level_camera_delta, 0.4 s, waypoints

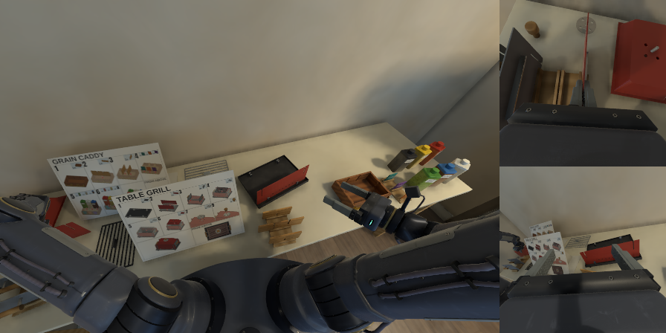R 262 457 274, -67 23 70, 73 32 60, 110. L -835 693 209, -58 77 -24, -39 0 92, 2. Base. Camera 790, 0 77 63, 100 0 0

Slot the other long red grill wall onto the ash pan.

R500500500500500500500 L517419492501490501498 B500500500
